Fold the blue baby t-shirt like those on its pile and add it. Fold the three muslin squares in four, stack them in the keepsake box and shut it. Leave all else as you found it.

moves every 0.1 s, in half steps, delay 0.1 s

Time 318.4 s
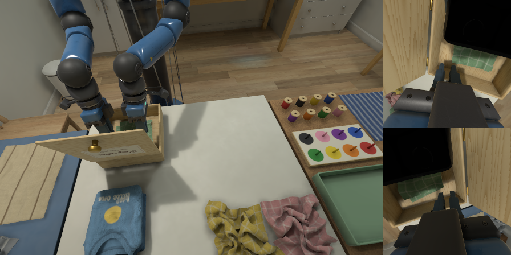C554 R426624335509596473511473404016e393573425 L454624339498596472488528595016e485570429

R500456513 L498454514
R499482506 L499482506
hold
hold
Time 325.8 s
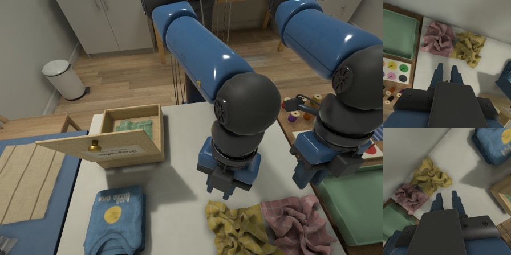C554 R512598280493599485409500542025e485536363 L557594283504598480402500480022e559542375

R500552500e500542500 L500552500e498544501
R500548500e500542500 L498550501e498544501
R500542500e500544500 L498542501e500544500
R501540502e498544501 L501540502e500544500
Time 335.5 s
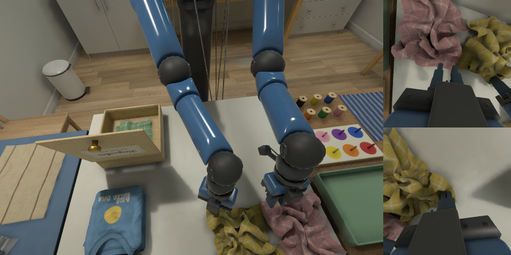C554 R512650281494599484408500540002e485583364 L556639283504598479402500480022e559588375

R491486504497484500500 L488504497
R483492511497480500500 L483504498
R476492511496480501500 L479506496500498500500
R471494512496480501500 L476510495
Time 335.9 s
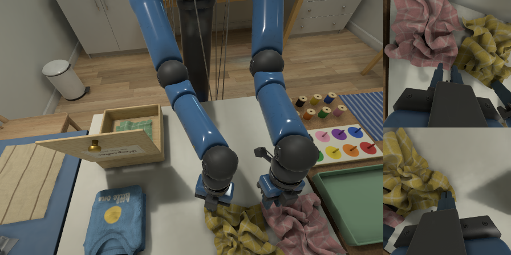C554 R510647283496598481404501528002e483588367 L553640282504598480402500479022e557587374

R471496515497480502500 L474514495
R471496515497480502500 L472516496
R473496513496480501500 L475514497500498500497
R476498511497480500500 L479510496500498500497
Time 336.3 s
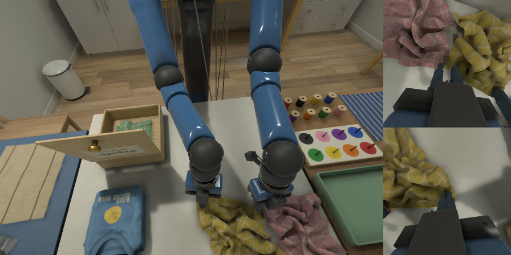C554 R503646286498597478401500513002e478596373 L547643281504598480402500479022e554585373

R483498508498482501500 L482508496
R491498504498490501500 L490506500
hold
hold
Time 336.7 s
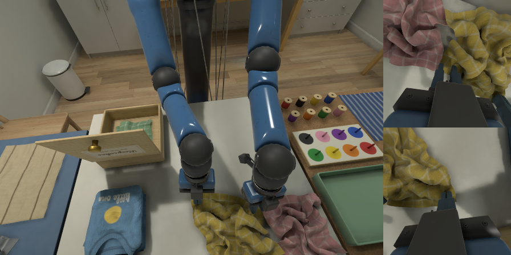C554 R500646287500597476400500502002e475600376 L544645281505598480402500478019e552583371

L500498500
hold
hold
L501504502500508500500
L504510505502518499500
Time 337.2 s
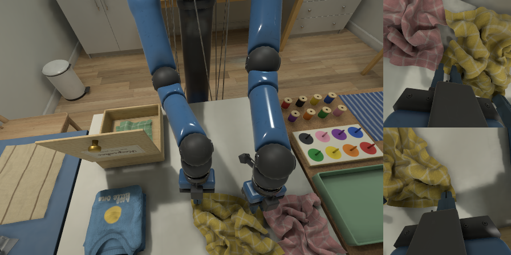C554 R500646287500597476400500503002e475600376 L544645280505598480402500478019e552583371

L504514505503522500500
L501514504503522500500
L500514503500514500500
L501516502
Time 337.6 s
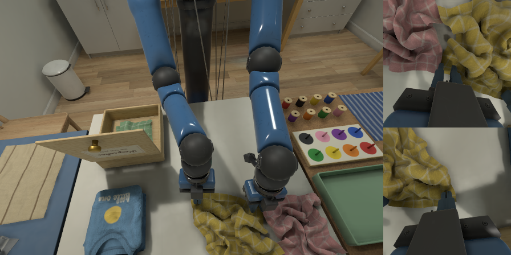C554 R500646287500597476400500503002e475600376 L545647281502598481400500493019e553583372

L501516502
L500510500
hold
L498506501501500502491
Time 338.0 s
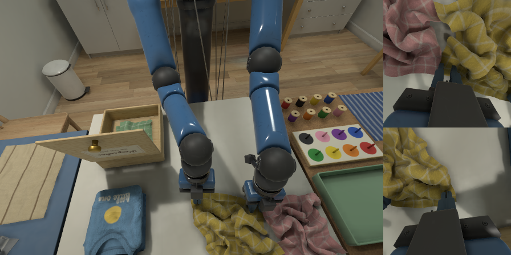C554 R500645287500597476400500503002e475600376 L545650281501598480400500495019e554583372

hold
hold
hold
hold
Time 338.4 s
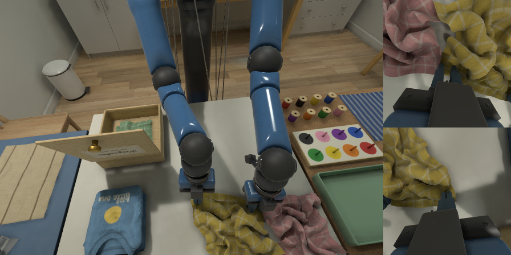C554 R500645287500597476400500503002e475600376 L545650281501598481400500495019e554583371

hold
L500506500500500500495
L500506500500500500495
hold
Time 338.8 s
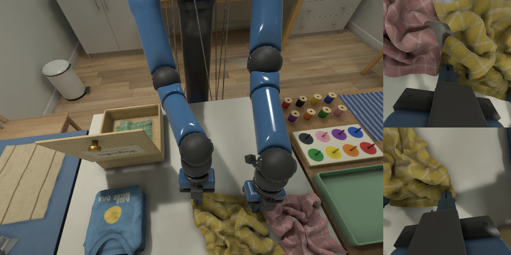C554 R500645287500597476400500503002e475600376 L545650281501598481400500495003e554582371

hold
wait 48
L500496503
L500486503502500499515
L497486500503500500500
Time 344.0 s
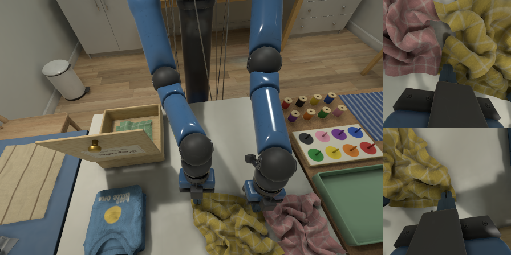C554 R500646287500597476400500503002e475600376 L545650282501598481400500495000e554583372

L494490499506500501531
L496496501506500501500
L496498501506500501500
L497504500
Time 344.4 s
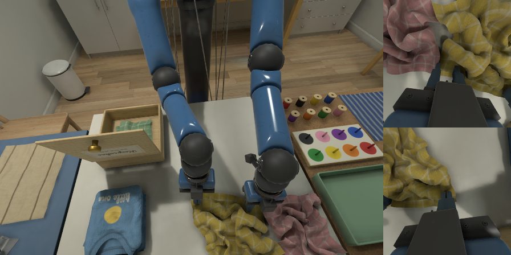C554 R500645287500597476400500503002e475600376 L544648282501599485400500495031e553580369

L499508498
L500510500
L501510502
L500510503
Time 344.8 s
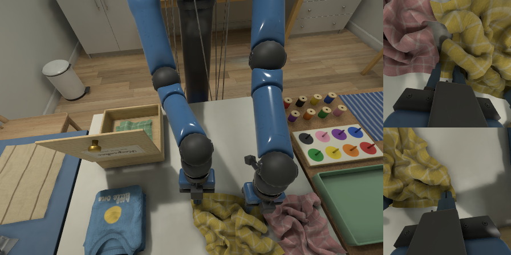C554 R500646287500597476400500503002e475600376 L544650281501599486400500495031e553576368

L500508500
hold
hold
hold
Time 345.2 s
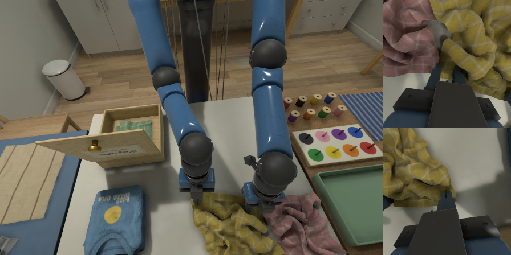C554 R500645287500597476400500503002e475600376 L544650281501599486400500495031e553575367

L498506501502500499490
L498506501500500500490
L500506500500500500490
L501506502500500500490
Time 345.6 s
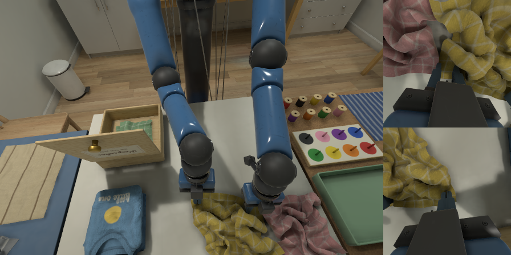C554 R500645287500597476400500503002e475600376 L544650281501599486400500495022e553575367

L501506502500500500494
hold
hold
hold
L501506502500500500492
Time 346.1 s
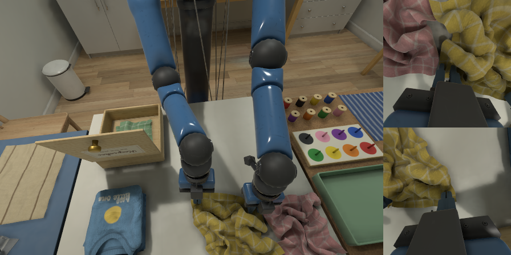C554 R500645287500597476400500503002e475600376 L544650281501599486400500495015e553575367

L501506502500500500492
L500506503500500500495
hold
hold
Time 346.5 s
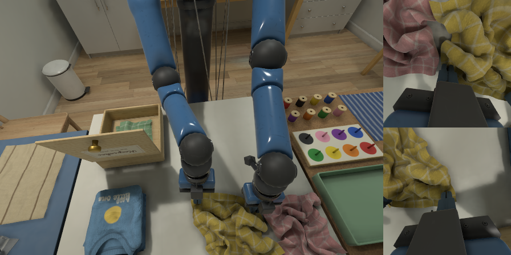C554 R500645287500597476400500503002e475600376 L544650281501599485400500495005e553576367

hold
hold
hold
hold
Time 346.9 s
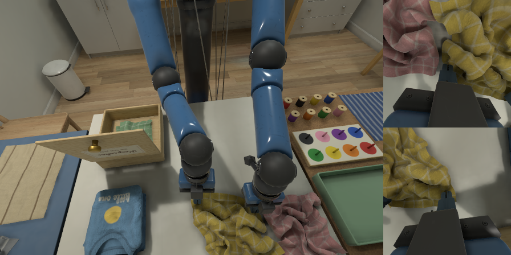C554 R500645287500597476400500503002e475600376 L544650281501599485400500495002e553576367

hold
R500498500 L500494503
R500496500 L500484503
R500494503502496499500 L502476506497500500500
R498492507503494500500 L505476516
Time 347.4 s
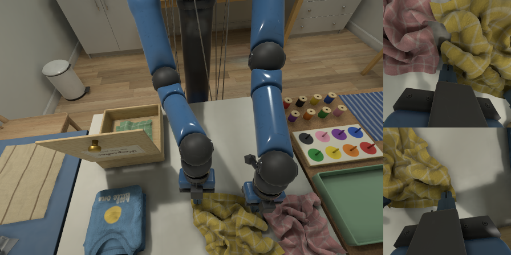C554 R500645287500597476400500502002e475600376 L544648281501599485400500495002e553578368

R494490512503494500500 L507480532494500499500
R494488515503494500500 L510480543493500500500
R493486518503494500500 L509480548494500499500
R495484519503492500500 L509476551494498499500
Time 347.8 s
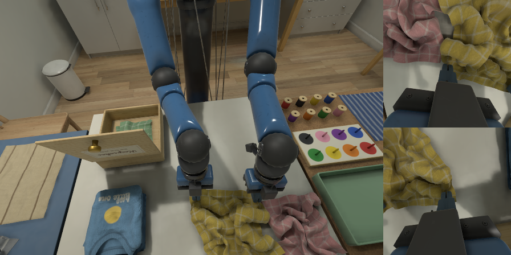C554 R499643290501598478400500498002e474601377 L546643289501598481400500495002e554591378

R497478522500488500500 L507472555494492499500
R499470526497484500500 L506468561497486500500
R500462530496482498500 L504460565497482500500
R500456530496482498500 L504458565496480498500
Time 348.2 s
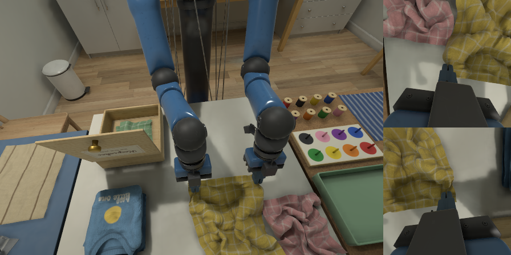C554 R498637295503597478401500488002e473604380 L547637301503597477401500488002e555603389

R501462527496482501500 L502464559496480498500
R501470522496484501500 L504472548497482500500
R500482513497490500500 L502484526
R500494503500496500500 L500494507
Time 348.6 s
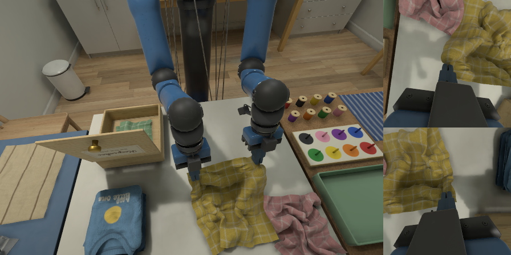C554 R499629300507597475403500475002e472607383 L548629313506596475403500475002e555609398

L500500500
L500500500500498500500
hold
hold
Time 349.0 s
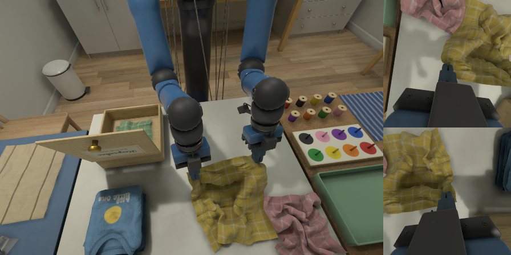C554 R498629300507597475403500474002e472607383 L548629313507597475403500474002e555609398

hold
hold
L502502499
hold
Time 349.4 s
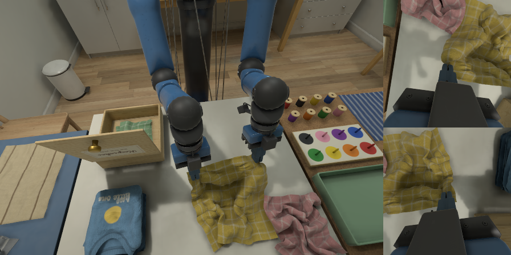C554 R498629300507597475403500474002e472607383 L548629313507597475403500474002e555609398

hold
hold
R500496500 L500496500
R500490500e500490500 L500490500e500488500
R500478500e498478501 L500478500e500476500
